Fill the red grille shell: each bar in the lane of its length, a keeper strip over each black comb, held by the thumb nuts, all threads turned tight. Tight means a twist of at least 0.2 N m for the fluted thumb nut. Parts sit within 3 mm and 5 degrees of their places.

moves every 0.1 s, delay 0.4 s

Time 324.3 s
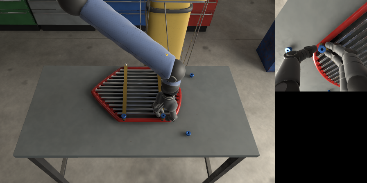C554 R539740389500600500423500564024t500476676i515522678m485523678e454595420

R501498502500447500500e516481495
R500499502500447501500
R500498502500448501500
R500498502500448500500
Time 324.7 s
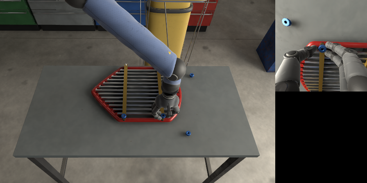C554 R540740389500600500400500493024t500476676i515522678m485523678e459586418

R499499502500459500500
R500498502500480500500
R501498502500495500500
hold
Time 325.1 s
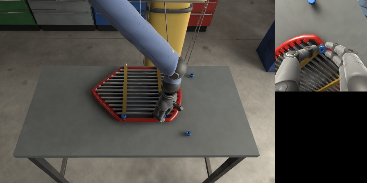C554 R540740390499600500433500426024t500476676i515522678m485523678e466577416

hold
hold
R501499501t500503500i500497500m500497500
Ri500496500m500496500
R501499501500502500500t500503500m500496500
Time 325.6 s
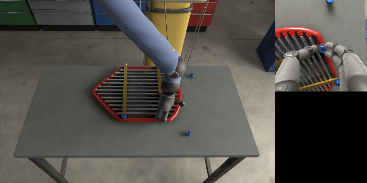C554 R539740390500600500456500410024t500476676i515522678m485523678e469573415

R501499501500504500500t500503500i500496500m500496500e500501500
R501499501500511500500t500503500i500496500m500501500e494509501
R502499501500520500500t500503501i500501500e481524504
R501499501500534500500t500503499i500497499m500495499
R501499500500545500500t500512495i500490496m500486495
